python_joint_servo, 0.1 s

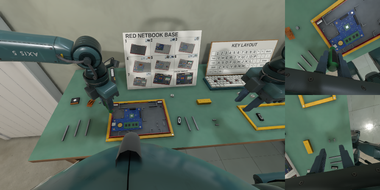R joints 83 91 -75 124 -86 96 -57, 325 -393 975, 0 0 -100, -100 0 0, 34. L joints 109 34 -108 118 -79 77 35, 377 102 957, 0 0 -100, -71 -71 0, 22. Torso joints 372. Base. Head -5 48. Camera 108 -7 1298, 67 -6 -74, -9 -100 0
right.servo_j([1.441, 1.592, -1.313, 2.166, -1.498, 1.672, -0.996])
right.gripper.move(0.034)
left.servo_j([1.904, 0.596, -1.881, 2.053, -1.380, 1.339, 0.606])
left.gripper.move(0.022)
torso.move(0.372)
base.move(0.000, 0.000, 0.000)
head.move(-0.085, 0.837)

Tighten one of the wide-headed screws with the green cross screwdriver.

left.servo_j([1.939, 0.582, -1.919, 2.052, -1.362, 1.308, 1.127])
left.gripper.move(0.000)
